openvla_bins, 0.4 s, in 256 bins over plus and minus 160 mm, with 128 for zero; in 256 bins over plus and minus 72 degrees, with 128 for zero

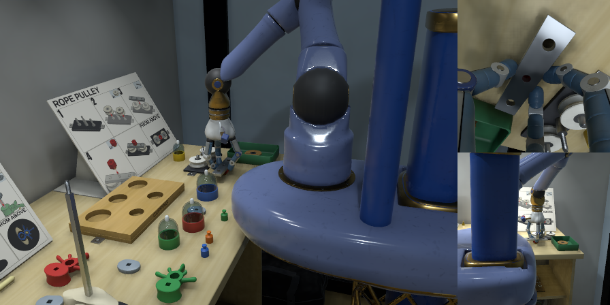R -23 37 1184, 3 93 37, -94 -10 33, 26, tips 0 -28 147, 13 11 145, -14 11 144. Base. Camera 494, -3 -93 -36

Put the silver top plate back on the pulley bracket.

126 111 124 128 128 128 20 128 128 128 128 128 128 130 127 128 128 128 128
